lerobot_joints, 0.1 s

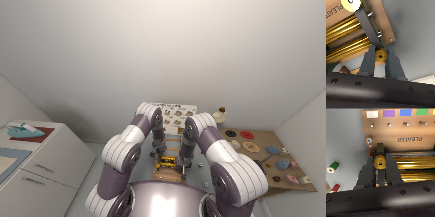R joints -23 23 55 104 1 -3 14, 291 -89 108, 1 0 -100, -14 99 0, 23. L joints -20 43 28 100 -1 9 -14, 384 71 107, -1 0 -100, 58 82 0, 24. Torso joints 837. Base. Camera 25 9 917, 72 7 -69, 10 -100 0
{"right_j1.pos": -23.5, "right_j2.pos": 23.1, "right_j3.pos": 55.1, "right_j4.pos": 104.5, "right_j5.pos": 1.3, "right_j6.pos": -3.5, "right_j7.pos": 14.4, "right_grip.pos": 25, "left_j1.pos": -20.3, "left_j2.pos": 43.2, "left_j3.pos": 28.1, "left_j4.pos": 100.1, "left_j5.pos": -0.8, "left_j6.pos": 9.1, "left_j7.pos": -14.2, "left_grip.pos": 25, "t1.pos": 836.6, "forward.pos": 0.0, "left.pos": 0.0, "turn_left.pos": 0.0}

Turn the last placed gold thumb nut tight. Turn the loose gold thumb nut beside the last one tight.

{"right_j1.pos": -23.5, "right_j2.pos": 15.9, "right_j3.pos": 65.8, "right_j4.pos": 96.8, "right_j5.pos": 5.8, "right_j6.pos": 1.1, "right_j7.pos": 38.2, "right_grip.pos": 20, "left_j1.pos": -20.2, "left_j2.pos": 43.2, "left_j3.pos": 28.1, "left_j4.pos": 99.9, "left_j5.pos": 0.9, "left_j6.pos": 9.1, "left_j7.pos": -44.8, "left_grip.pos": 20, "t1.pos": 836.6, "forward.pos": -0.1, "left.pos": 0.0, "turn_left.pos": 0.0}
